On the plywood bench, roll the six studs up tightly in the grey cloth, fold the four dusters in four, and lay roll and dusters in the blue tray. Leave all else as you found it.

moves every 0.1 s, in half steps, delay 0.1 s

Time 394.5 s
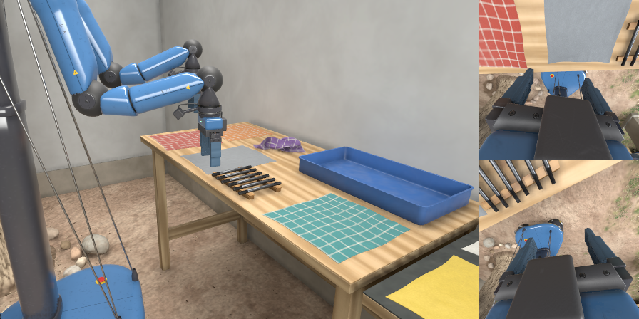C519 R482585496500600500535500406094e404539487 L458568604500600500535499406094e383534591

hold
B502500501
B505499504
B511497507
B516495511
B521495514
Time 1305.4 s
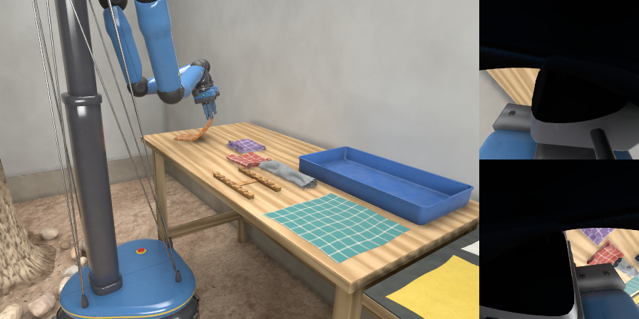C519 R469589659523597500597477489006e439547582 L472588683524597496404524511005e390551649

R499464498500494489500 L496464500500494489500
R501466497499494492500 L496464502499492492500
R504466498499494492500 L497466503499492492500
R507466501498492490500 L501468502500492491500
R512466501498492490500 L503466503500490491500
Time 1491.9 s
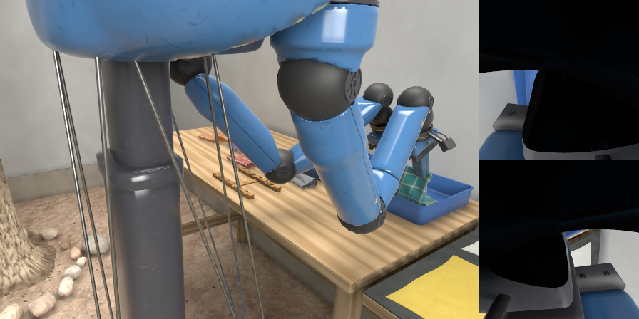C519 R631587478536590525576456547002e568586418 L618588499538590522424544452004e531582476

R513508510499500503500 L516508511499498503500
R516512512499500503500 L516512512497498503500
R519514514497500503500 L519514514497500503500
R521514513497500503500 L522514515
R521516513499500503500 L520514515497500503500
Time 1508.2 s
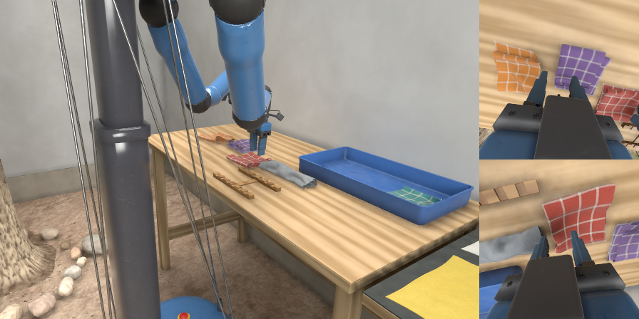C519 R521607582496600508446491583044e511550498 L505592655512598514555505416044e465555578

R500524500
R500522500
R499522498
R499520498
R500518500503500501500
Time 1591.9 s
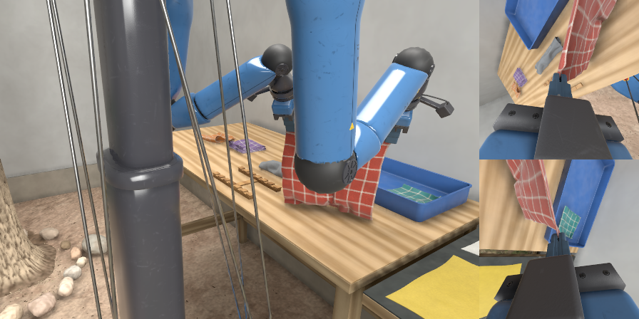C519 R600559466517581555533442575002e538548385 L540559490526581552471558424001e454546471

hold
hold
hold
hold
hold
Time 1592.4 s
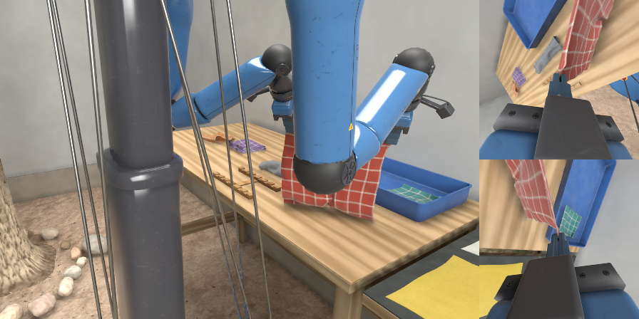C519 R600560465517582555533443575002e537548384 L540559489526582551471557423001e454546471

hold
hold
hold
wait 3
R498504495498500501500 L496504495498500501500
R496510491496500502500 L496510491496500502500
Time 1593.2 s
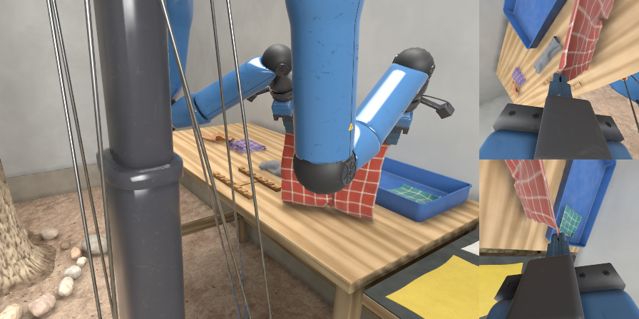C519 R600560465517582555533442575002e537548384 L540559489526582551471557423001e454546471

R494514487496500502500 L494514487496500502500
R493516484494500501500 L493516484495500502500
R493518479492500501500 L492520482493500503500
R493522479493500503500 L491524480493500503500
R490526478493500503500 L490526476493500503500
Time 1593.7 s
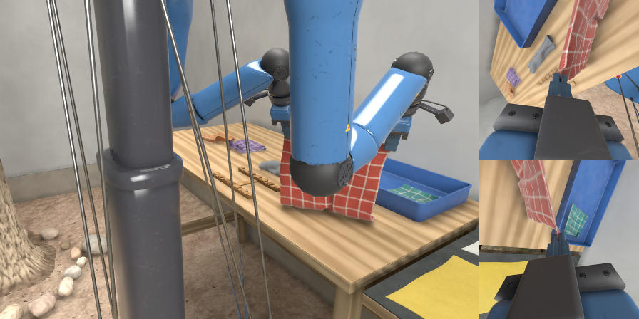C519 R598564461516584551533447578002e535548382 L538564485524585548470553421001e452546472

R489528474491500504500 L489526474491500504500
R490528472491500504500 L489528474489500505500
R490528472491498504500 L488530473489500505500
R488530473488498503500 L488530473491500504500
R490530472488500503500 L488530473491500504500
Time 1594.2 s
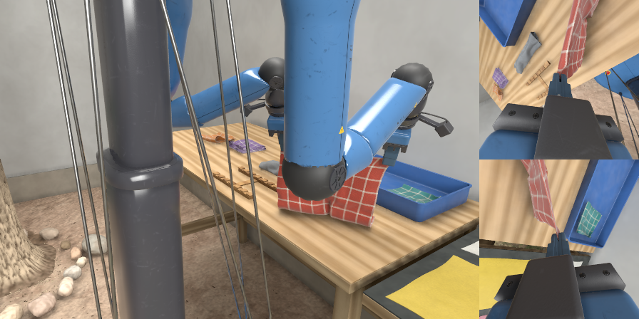C519 R595571454512589545535454582002e532548379 L536571478521589540468545417001e450545474

R490530472491500504500 L488530473489500505500
R490530472491500504500 L488530473489500505500
R488528473491500504500 L488528473491500504500
R489526474491500504500 L489526474491500504500
R491526475490500502500 L490526476491500504500
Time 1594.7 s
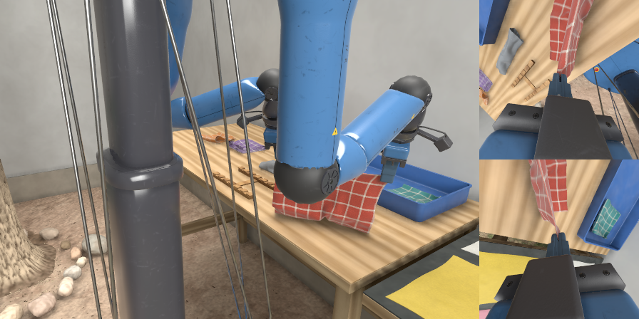C519 R592580446509593536536463586002e528548376 L532580470518593532466537413001e448545476

R492524477490500502500 L490524478491500504500
R492520482493500503500 L492520482493502503500
R493518484495500502500 L493518484495500502500
R495514485495500502500 L494514485495500502500
R497510488 L495510489
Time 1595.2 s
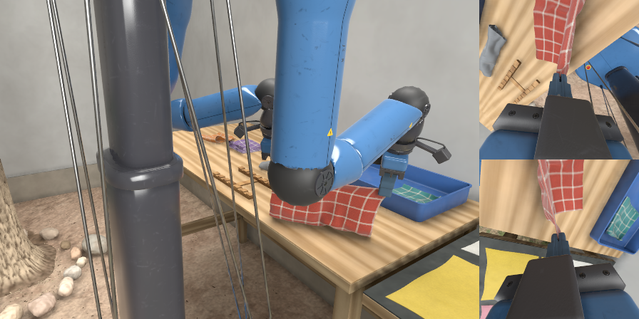C519 R590586441506595529537470588002e526548374 L530586465515595526465530411001e448544477

R498506495 L498506495498500501500
hold
hold
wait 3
R502502504 L502502504
R504504509 L502504510
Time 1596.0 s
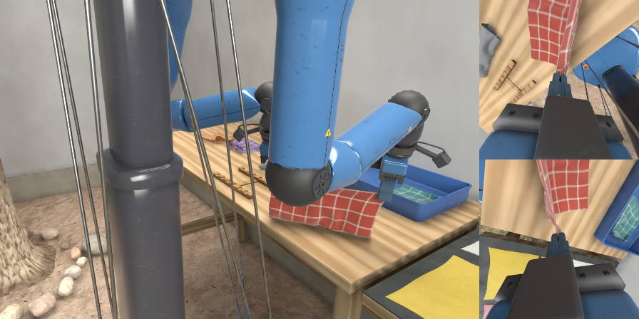C519 R589588439505596528537472588002e525548374 L530587463515596524464528411001e447544478

R505508515 L505508515
R506510519 L504512520
R507512521 L505514522
R508514523 L506514524
R508516523 L506514524
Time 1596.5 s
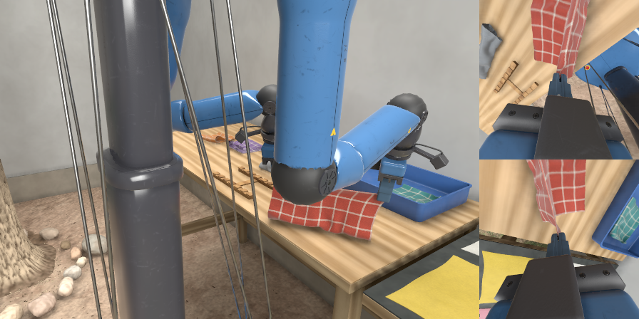C519 R591590444505596528537472589002e528548376 L531590468515596524464528411001e446544476

R507516521 L505516522
R507516521 L507518521
R505518522497500499500 L505518522498500501500
R505520522 L505518522
R506520524498500501500 L506522524498500501500
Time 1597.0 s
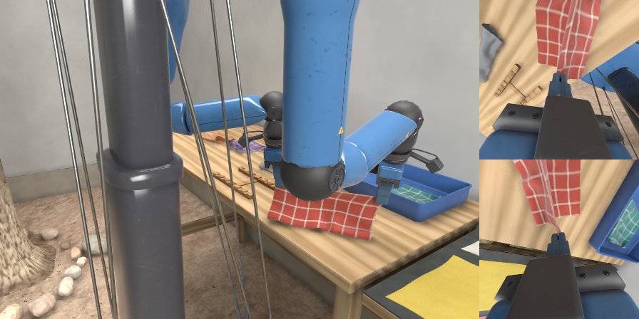C519 R592595450505596527537473589002e532548379 L533595474515596523464527411001e445544472

R505522522 L508524523498500501500
R505524522496500502500 L507524521498500501500
R503522523 L506522519498500501500
R503522521498500501500 L506522519496500502500
R504522520498500501500 L506522519
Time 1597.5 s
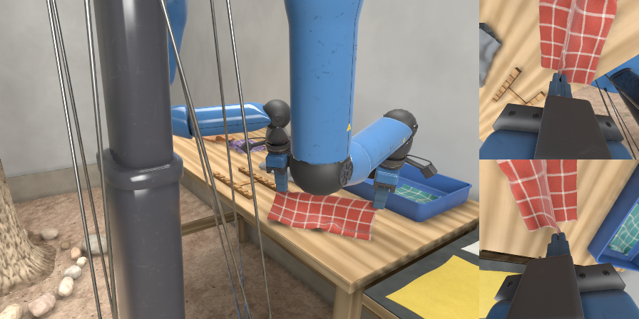C519 R594602456504597525537475589002e536548384 L535601480514597521464525410001e447545469

R503522521496500502500 L506520519498500501500
R503520521496500502500 L504520520496500502500
R503520521496500502500 L506520519
R504520520496498502500 L505520517496500502500
R504520518 L505520517
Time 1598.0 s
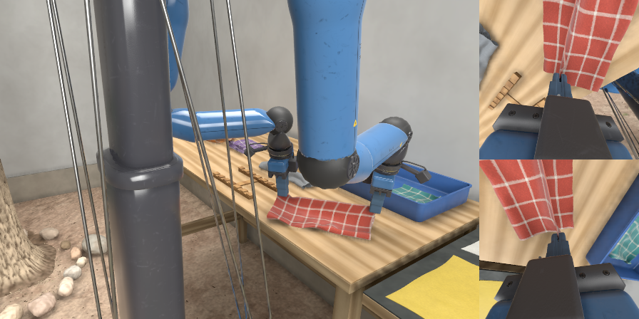C519 R595608462503597522538478590002e540547389 L536607485513597518464522409001e450545466

R503518516498500501500 L505520515496498502500
R499518513496500502500 L503518512
R500516511496500502500 L502516510496500502500
R500516511496500502500 L501516508
R500516509496500502500 L501516508496500502500
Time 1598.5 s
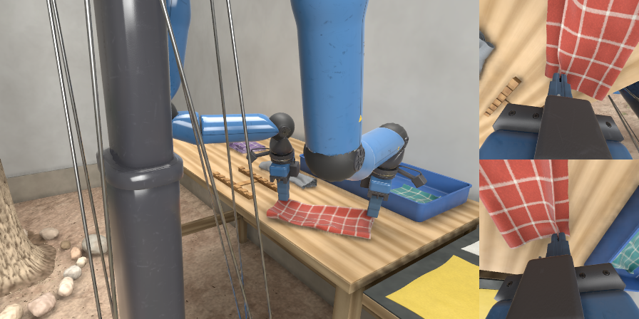C519 R596613466502598520537481591002e544546394 L538613489511598515464518409001e453546465

R501514508496498500500 L503516507
R501512506 L502512505498500501500
R501508506498500501500 L502508504498500501500
R501504502 L501504502
hold
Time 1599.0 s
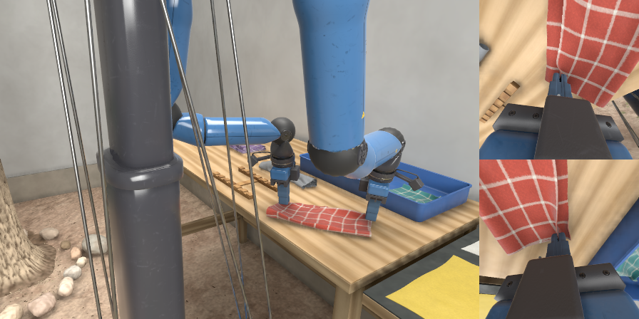C519 R596617468501599517537484592002e546545397 L538617491510599513464516408001e456547464

hold
hold
L499500503
R501500502500502500500 L500500504
L502500505498502501500
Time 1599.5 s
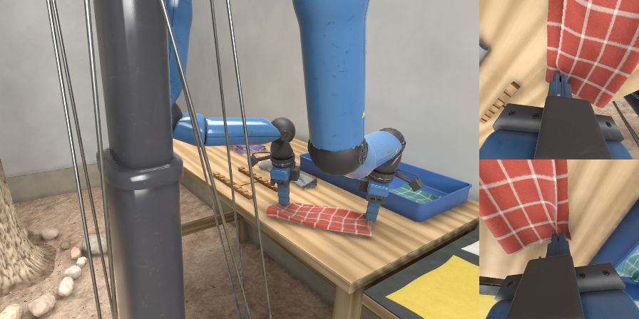C519 R596617469501599517537484591002e546545397 L538617492510599513464516408001e456547464

R502500504500502500510 L502500505500502500510
R502500505500502500506 L502500505500502500506
R501498506500500500517 L503500507500500500517
R501498508 L504498509
R504500509500500500526 L505498511500500500526
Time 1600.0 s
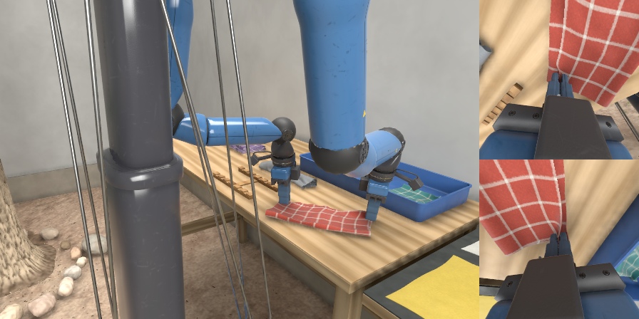C519 R596617470501599517538484591007e547544398 L539617493510599513463516409005e457547464

R505500511 L505498511
R505498511500500500509 L504498509500500500531
R504498509 L503498507
R503496507 L503498507
R502492505 L502494505
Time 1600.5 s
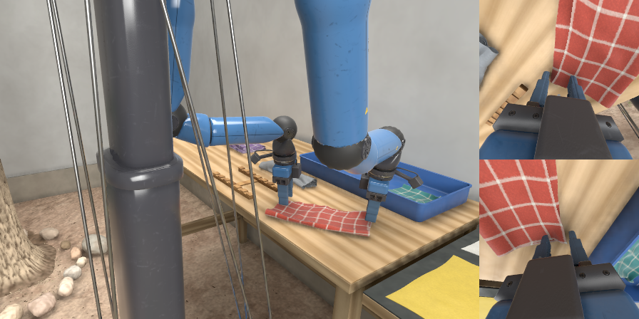C519 R597617473501599517538484591038e548543401 L540617496510599512463515409037e459547464

R502490504 L502490504
R501484502 L501482502
R501476502 L501476502
R501474502 L499474503
R501472502 L501472502
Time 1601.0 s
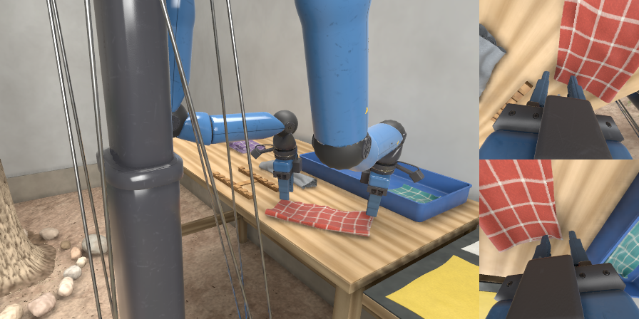C519 R598612474501599517538484591038e549543401 L541612497510599512463516409037e459547464

R499472503 L501472502
R499472503 L501474502
R501476502 L501478502
R500482500 L500482500
R500490500 L500488500
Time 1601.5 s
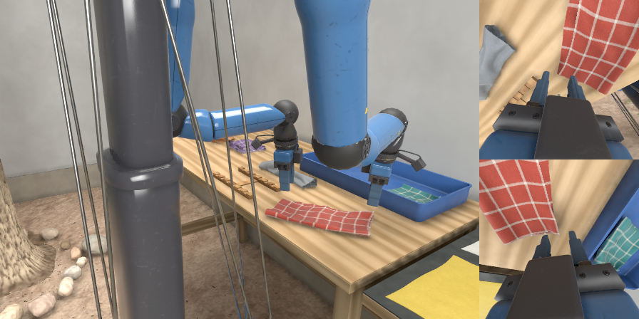C519 R598605474501599517538484591038e548543401 L541605498510599512463515409037e459547464

hold
hold
R499498492500506500500 L509500500500506500500
R495498485498512501500 L516500502500512500500
R493500479498516501500 L522498501499516503500
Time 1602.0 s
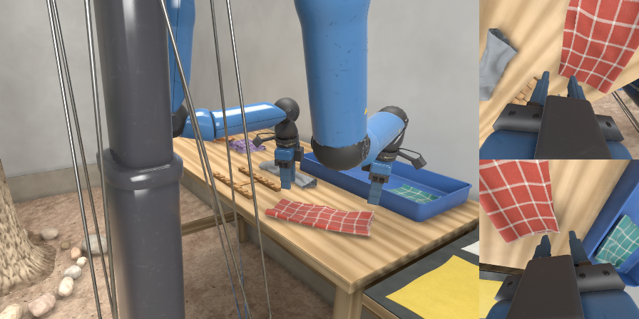C519 R598604473501599517540484590038e548544401 L541604498511599512461516409037e460547464

R490498476497520499500 L527496501499518503500
R488498473497522499500 L533496501499522503500
R487498471497524499500 L537498499499526503500
R485498471497528499500 L539498498498528501500
R483498472498530501503 L541498495498530501503
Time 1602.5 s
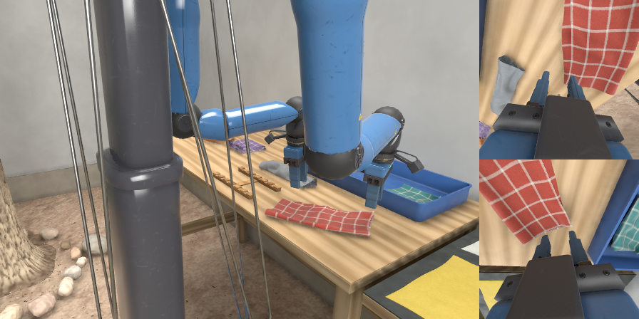C519 R595604466505599514559486580038e544546395 L551604498511599509441513420037e468548467

R483500472496530502500 L542496492499530503500
R484498474496532502500 L544496492499530503500
R484498474496532502500 L545498489499532503500
R484498479496532502500 L544498485499532503500
R485500480496530502500 L541498484499532503500
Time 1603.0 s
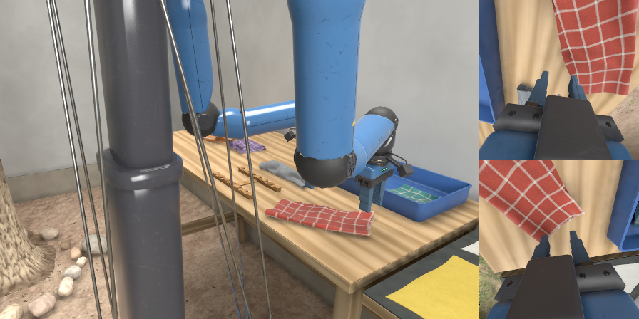C519 R590603459508599509580489559041e539547389 L563604495510599505420511441040e479548470

R486498484498530501500 L538498483499530503500
R487498486499528503500 L536498482499528503500
R487500486497526503500 L534498483499526503500
R488500488497526503500 L531500482499526503500
R490502491499526503500 L530502483499526503500
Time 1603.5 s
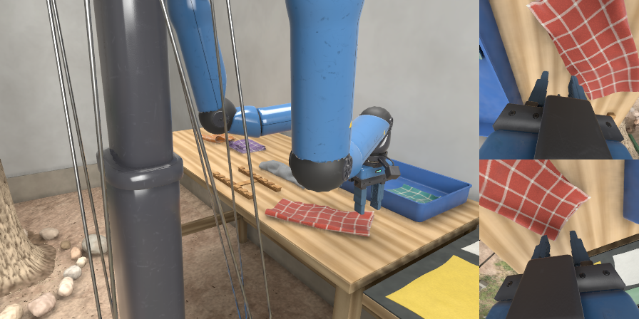C519 R586603454507600505593491535041e536548386 L573603491508600501407508465040e489546472

R492504491499526503500 L527504482499526503500
R492506491500528504500 L526504480499528503500
R492508491500528504500 L528506479500528504500
R492510492498528505500 L528508479500528504500
R493510494498528505500 L527508477500528504500
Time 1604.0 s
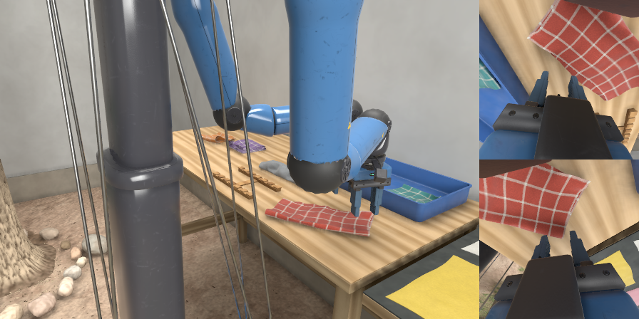C519 R584605452505600503599494512041e535548385 L580605486505600499401505488040e498544473

R496510495501526506500 L525510478500528504500
R496510495501526506500 L524510476500526504500
R496512495500526504500 L523512477500526504500
R497512497502526504500 L521512478500526504500
R497512497502524504500 L517510479500524504500
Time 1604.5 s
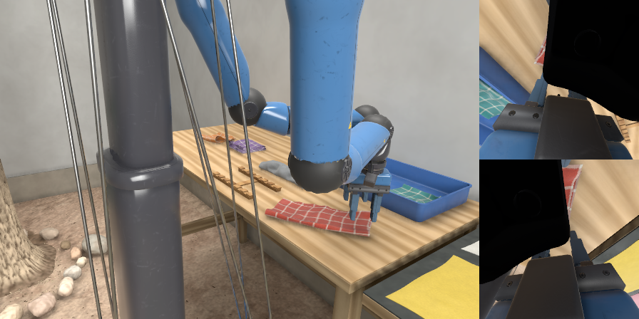C519 R583608451500600502599500483041e536548385 L588608479499600498401500517040e508541472

R498510496502522504500 L515510480502522504500
R499510498502520504500 L514510481502520504500
R499510498502518504500 L512508484502518504500
R500508500502516504500 L511508484502516504500
R499506498502512504500 L508506488501512502500
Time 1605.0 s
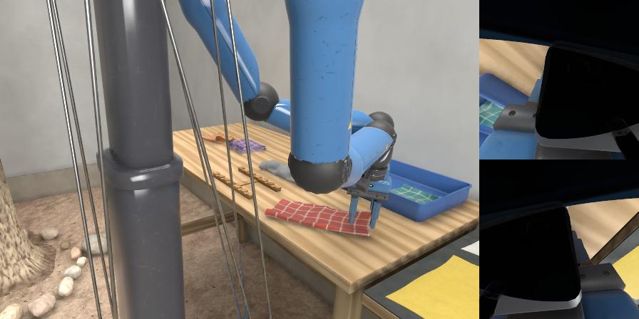C519 R583611450497600503593504464041e536548385 L592611474495600500407495536040e516537470

R499506498501508502500 L505506491501510502500
R500504500500506500500
R500500500500502500500
L500500500
hold
R500500500
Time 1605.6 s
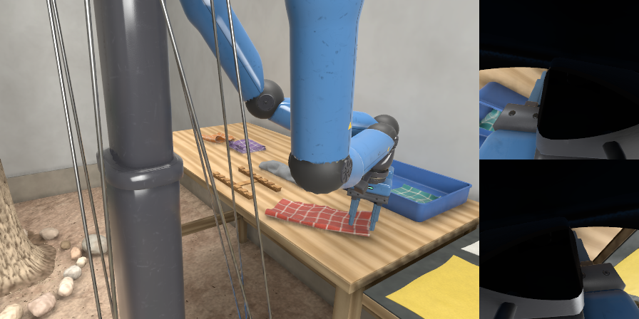C519 R583612450496600504591505459041e536548385 L593612472494600501409494541040e519535469

R502506499 L502506499
R504512498 L504512498
R504516498 L505516498
R504520498 L507518497
R504518498 L507518497
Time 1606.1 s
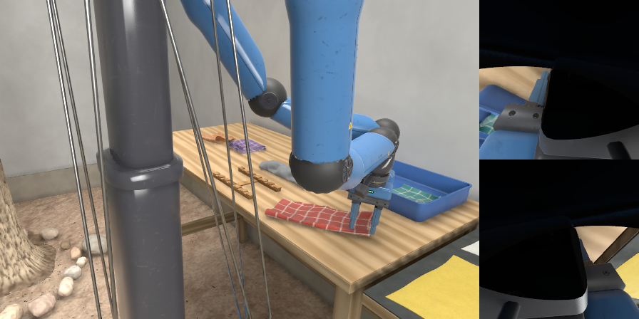C519 R583615450496600504591506459041e536548385 L594615472494600501409494541040e520534469

R502516499 L503516497
R500512500500500500497 L501512497500500500497
R500508500500500500509 L502508499
R500504500 L500504500
R500504500 L498504501
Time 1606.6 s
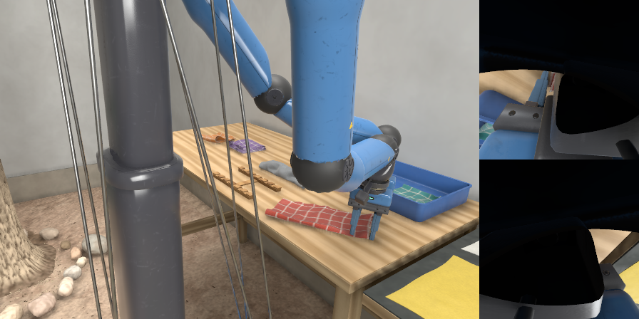C519 R584619449496600504591506459037e537548386 L595619471494600501409494541037e524532469

hold
hold
hold
hold
R498504501501500502494 L498502501500500500496
R496504502501500502490 L496502502501500502490
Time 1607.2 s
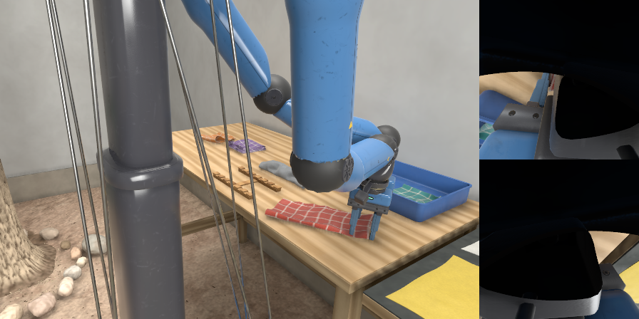C519 R584619450496600504591505459039e537548386 L595619471494600501409495541037e523532469

R495504502 L495502502501500502490
R493504503501500502490 L493502503499500503490
R491502504502500504492 L491502504499500503494
R489502505502500504490 L491502504501500502490
R491504504 L491502504502500504490
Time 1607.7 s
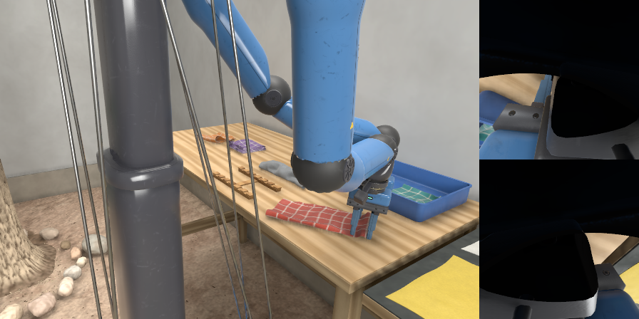C519 R583619450495600504591506459030e537548386 L594619472493600501409494542027e523533469

R490504502502500504500 L493502503502500504492
R491502504 L495502504
R493502503502500504490 L495502502500500500492
R493502503501500502490 L495502502500500500491
R495502502500500500494 L495502502498500501494
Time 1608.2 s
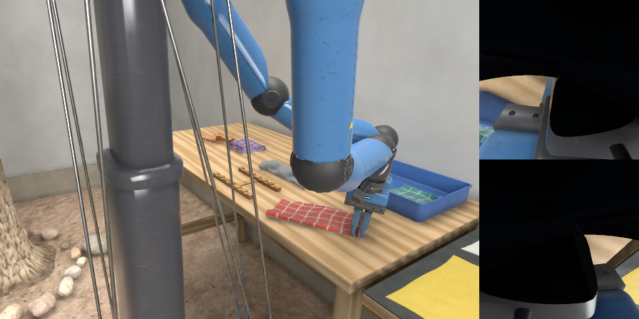C519 R581619451493600505591508459012e537548386 L592619473492600502409492541012e522533469

R495502502500500500494 L493502503498500501494
R492502501500500500495 L493502503500500500495
R494502501501500502495 L495502502501500502495
R497502499501500502495 L499502503500500500495
R499502498500500500500 L501502502
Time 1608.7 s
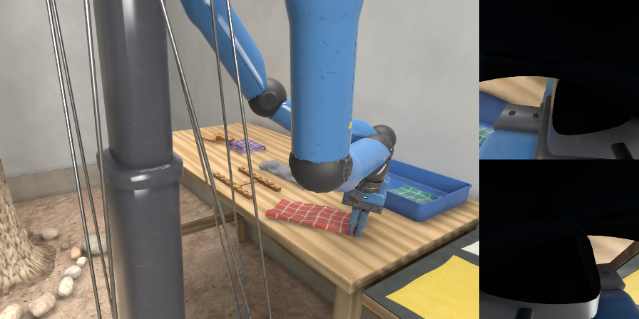C519 R580619451493600505591509459009e536548386 L591619473491600502409491542010e520534470

hold
hold
R499498498497500499500 L501496502
R499490498497500497500 L500490500498500496500
R500482500498500495500 L501482502497500493500
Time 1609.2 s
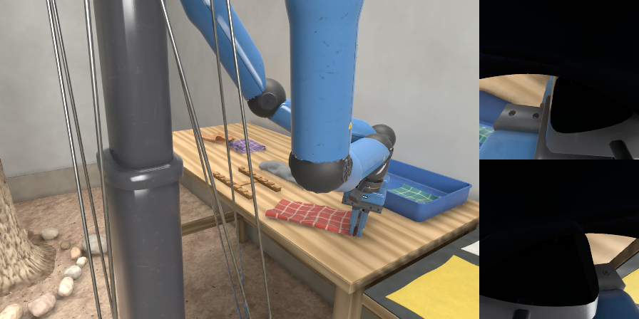C519 R580618451494600505591508459009e536548386 L591618473492600502409492542010e520534470

R499476498497500493500 L501476502497500493500
R497474499496500491500 L500474500497500493500
R497472499494500492500 L500472500496498491500
R499470498494498492500 L499468503496496491500
R500466500495496489500 L495466504494496492500
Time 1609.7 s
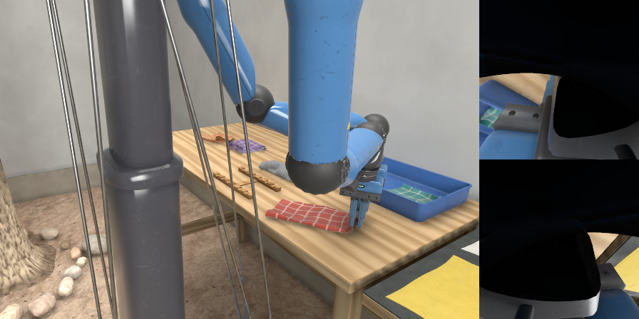C519 R580611451501600501591499459009e535548384 L590611473500600498409501541010e513538470

R498464501495494489500 L493464503493494490500
R496462500493492490500 L493462503495492489500
R496466500494492492500 L492466506496492491500
R496474502497494493500 L493472505497492493500
R498486501 L496484502
